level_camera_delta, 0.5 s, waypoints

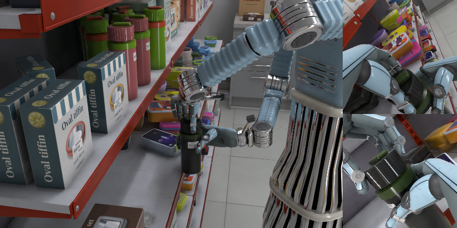R 53 584 1011, -65 21 -73, -74 -1 67, 65, tips 16 50 129, 24 130 128, 6 132 128, -11 135 123, -28 135 107. L 55 511 1027, 2 100 -4, 11 -4 -99, 65, tips 18 -49 129, 24 -131 128, 6 -130 127, -11 -124 123, -28 -127 106. Camera 695, -1 42 91, 100 1 0

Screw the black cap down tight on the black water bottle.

R500500500500498500485t499518499i499481499m500489500r500495501l502497501 L499500500501526499483t497481499i499520499m501511499r500500500l500500500
